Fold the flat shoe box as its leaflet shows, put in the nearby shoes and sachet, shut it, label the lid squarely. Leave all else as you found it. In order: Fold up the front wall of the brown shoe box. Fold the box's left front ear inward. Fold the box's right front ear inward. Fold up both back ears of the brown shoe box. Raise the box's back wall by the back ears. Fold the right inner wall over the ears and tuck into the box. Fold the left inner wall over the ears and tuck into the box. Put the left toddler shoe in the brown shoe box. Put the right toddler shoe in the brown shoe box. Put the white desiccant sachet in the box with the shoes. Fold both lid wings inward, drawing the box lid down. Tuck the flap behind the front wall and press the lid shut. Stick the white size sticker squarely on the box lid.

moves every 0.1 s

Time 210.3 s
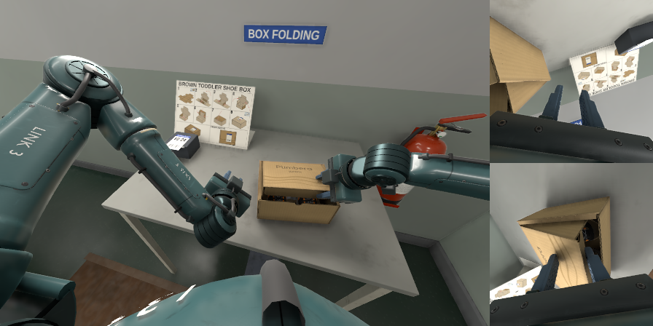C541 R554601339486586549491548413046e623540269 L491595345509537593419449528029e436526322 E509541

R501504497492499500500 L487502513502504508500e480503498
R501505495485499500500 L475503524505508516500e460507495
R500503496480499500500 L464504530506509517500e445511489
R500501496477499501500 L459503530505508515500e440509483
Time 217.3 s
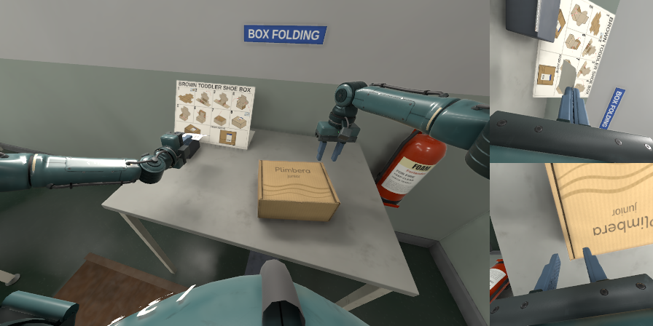C541 R569598368500600495400500505040e591534299 L450589390521515597503401514000e384546296 E509541

L550494478500498499500
L550494478500498500500
L550495477499497500500
L550495477e534502527
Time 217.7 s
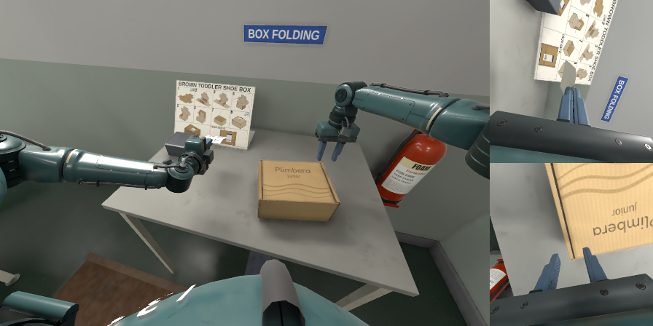C541 R569598368500600495400500505040e591534299 L468587382518515597503401515000e394547306 E509541

L551495477500498500500
R500500500 L549496478500498500500
L550498477499497500500e548508524
L550499478
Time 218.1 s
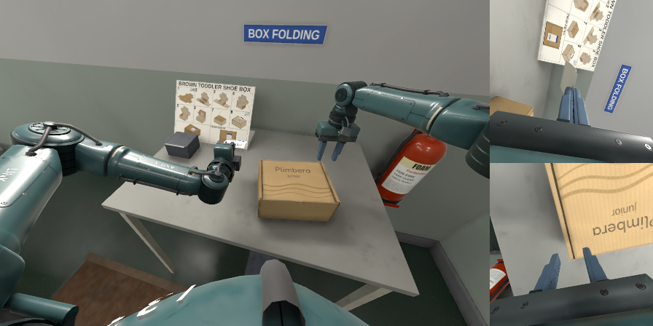C541 R569598368500600495400500505040e591534299 L492585371514516598502401516000e411549317 E509541

L551499477500498500500
L550501477500497500500
L550500477500497500500e557513509
L549500477499498500500e556509505
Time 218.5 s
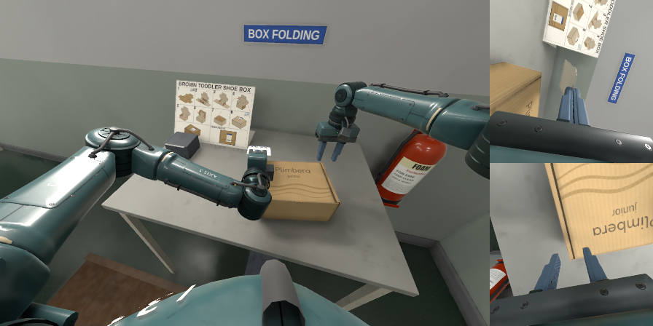C541 R569598368500600495400500505040e591534299 L512585361511516598502401516000e433555323 E509541

L550500477499498500500e555508501
L550500477499498500500e556510496
L549500477500497500500e556511491
L549500477e555510487
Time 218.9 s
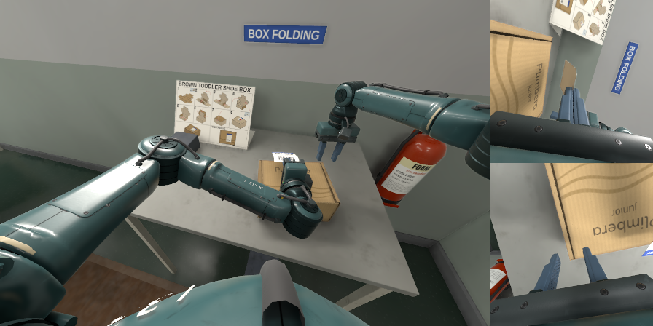C541 R569598368500600495400500505040e591534299 L533585351507517598501401517000e457559321 E509541

L543500480500498500500e547506486
L534500484499499500500
L520500490
hold
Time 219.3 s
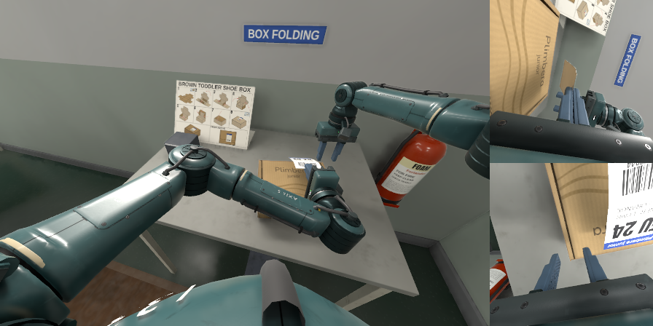C541 R569598368500600495400500505040e591534299 L545585346506518598501402518000e472561316 E509541

hold
hold
hold
hold
L501522498499499500500
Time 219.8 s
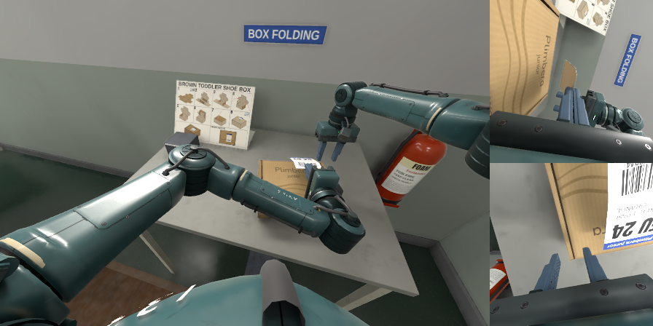C541 R569598368500600495400500505040e591534299 L545585346506518598501402518000e472561316 E509541

R497500499 L501543496497499500500
R485498496 L501548492495500500500
R471497492 L500534492495500500500
R458501490 L499518494
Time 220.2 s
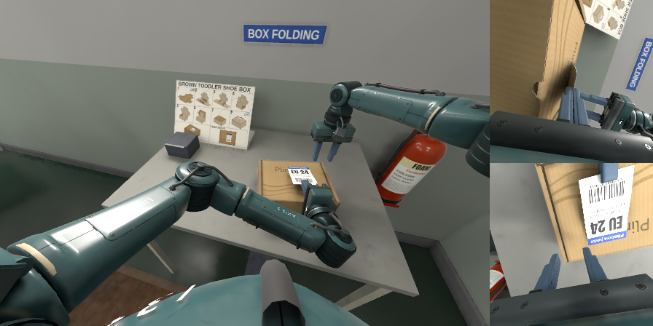C541 R563597366500600495400500505040e590534299 L545601343505523597501403523000e473570313 E509541

R454508491e485498507
R460516494
R473520496 L500500500499500500500
R486521497500500500500
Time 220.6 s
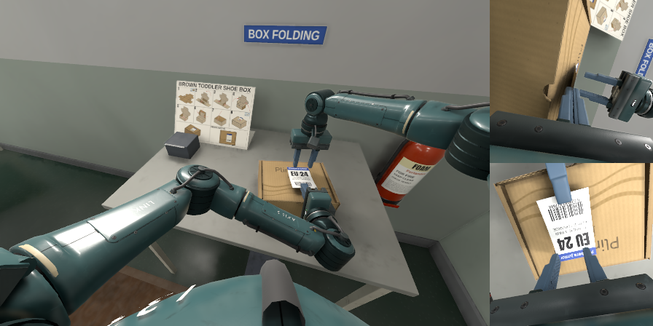C541 R547603363500600495400500505040e585535302 L545603343505524597501403524000e474571312 E509541

R496517499
R500513500
R501509501
R501507501
